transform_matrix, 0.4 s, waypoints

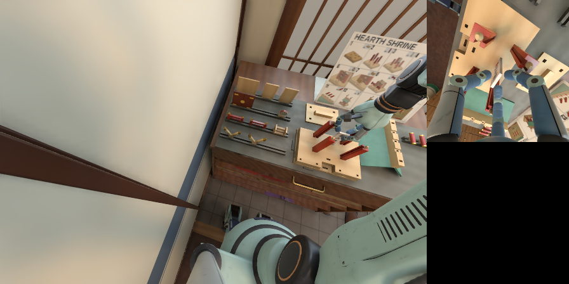R 437 -161 131, -5 -1 -100, 100 -3 -5, 27, tips 0 -22 147, 19 11 147, -18 11 146. Base. Camera 30 228 641, 40 12 -91, 30 -95 0
matrix: 0.030 0.998 -0.047 0.437 0.999 -0.031 -0.008 -0.161 -0.010 -0.047 -0.999 0.131; gripper: 0.027; thumb: 0.000 -0.022 0.147; index: 0.019 0.011 0.147; middle: -0.018 0.011 0.146
base: 0.000 0.000 0.000

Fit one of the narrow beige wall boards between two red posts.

matrix: 0.030 0.998 -0.047 0.453 0.999 -0.031 -0.008 -0.145 -0.010 -0.047 -0.999 0.181; middle: -0.019 0.011 0.146
